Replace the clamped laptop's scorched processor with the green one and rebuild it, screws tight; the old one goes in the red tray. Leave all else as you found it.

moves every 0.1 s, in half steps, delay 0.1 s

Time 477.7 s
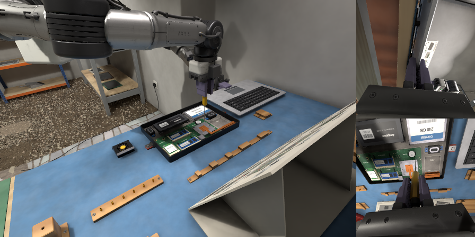C532 R521567393499600500585501553016e460506341 L559597466556500417500400500005e486547548

R500506500500624498500
R502506500500624500500
R502506500500626500500e500500500
R500506498500626500500
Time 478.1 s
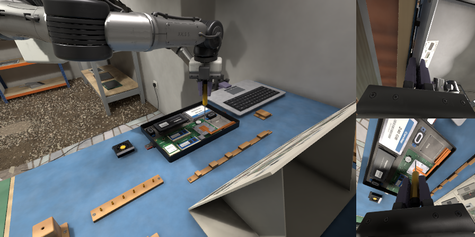C532 R521567393499600500590500457016e460507341 L559597466556501417501400500005e486547548

R500506498500624498500
R500506498500624498500
R500506498500626500500e500502500
R500506498500626500500
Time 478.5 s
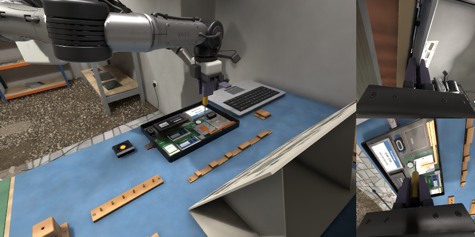C532 R521567392500600500523500403016e459507341 L559597466556501417501400500005e486547548

R498506498500624500500
R498506498500624500500
R498506498500626500500e498500498
R498506500500626500500
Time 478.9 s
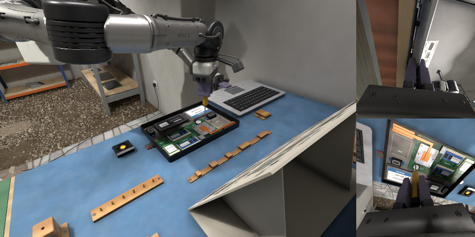C532 R521567392500600500448500415016e459508341 L559597466556501417501400500005e486547548

R498506500500624500500
R498506500500624500500
R498506500500616498500e498506498
R498506500500574498500
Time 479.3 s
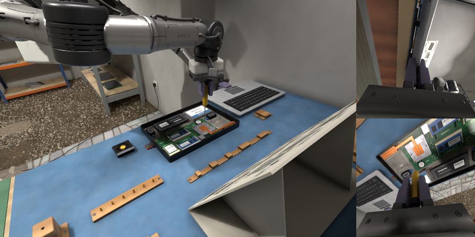C532 R521567392500600500401500487016e459509341 L559597466556501417501400500005e486546548

R498506500500530500500
hold
hold
R500500500
R500494500500492500500
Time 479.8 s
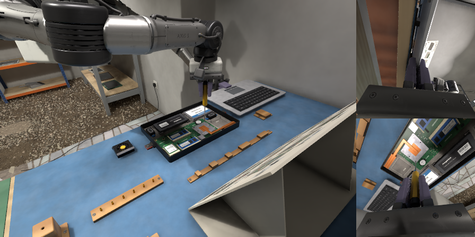C532 R521567392500600500400500510016e459509340 L560597466556501417501400500005e486546548

R500492500500450500500
R502494500500406500500e500492500
R502498500500382500500
R502500502500378500500
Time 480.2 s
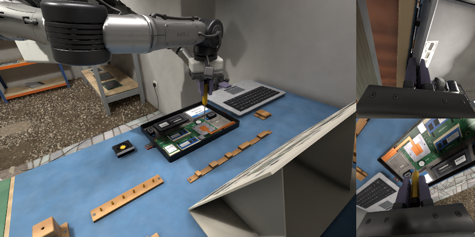C532 R521566392500600500403500475016e459508340 L559597466556501417501400500005e486546548

R502502502500378500500e502496502
R502500502500378500500
R502498502500378500500
R500498502500376500500e502492502
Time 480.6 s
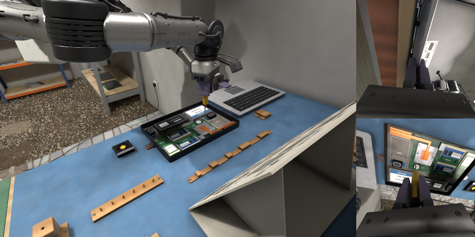C532 R521566392500600500469500405016e459507341 L559597466556500417500400500005e486547548

R500500502500376500500
R500500502500376500500
R498500502500378500500
R498500502500378500500e500494500
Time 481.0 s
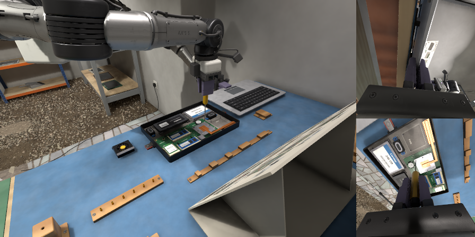C532 R521566393500600500545500411016e459507341 L559597466556501417501400500005e486547548

R498500502500378500500
R500500502500378500500
R498500500500376500500e500500500
R498500498500376500500
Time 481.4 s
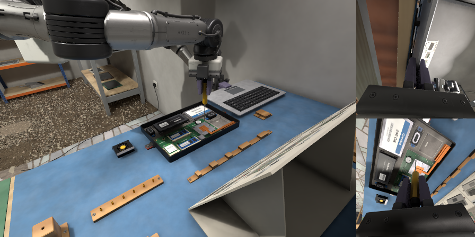C532 R521566393500600500598500479016e459506341 L559597466556501417501400500005e486546548

R498500498500378500500e500494498
R498502500500378500500
R498498500500378500500
R500498498500376500500e498494498
